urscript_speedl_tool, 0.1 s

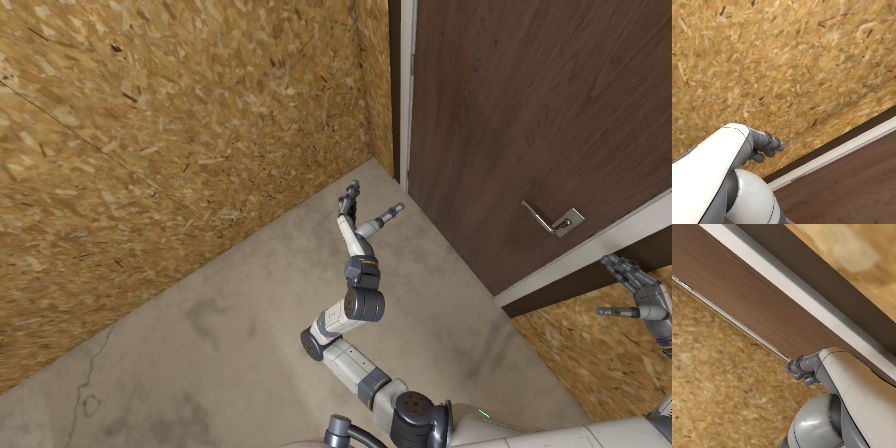R 436 790 138, -92 -4 39, 39 -1 92, 96, tips 15 -12 123, 21 106 124, 4 106 125, -13 107 122, -28 104 102. L -28 642 306, 59 6 80, 80 -14 -58, 96, tips 15 8 124, 21 -103 125, 4 -104 125, -12 -104 122, -28 -103 103. Camera 2007, -16 92 36, 99 17 0

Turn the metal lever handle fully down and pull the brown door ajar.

speedl(in_tool([-0.005, -0.149, -0.109, 0.22, -0.10, 0.02]), a=5) # right
rq_move(0) # right
set_thumb([0.000, 0.000, 0.000]) # right
set_index([0.000, 0.000, 0.000]) # right
set_middle([0.000, 0.000, 0.000]) # right
set_ring([0.000, 0.000, 0.000]) # right
set_little([0.000, 0.000, 0.000]) # right
speedl(in_tool([-0.101, 0.023, 0.171, -0.23, -0.51, 0.32]), a=5) # left
rq_move(6) # left
set_thumb([0.000, 0.000, 0.000]) # left
set_index([0.000, 0.000, 0.000]) # left
set_middle([0.000, -0.016, 0.000]) # left
set_ring([0.001, -0.015, 0.001]) # left
set_little([-0.002, -0.032, -0.015]) # left
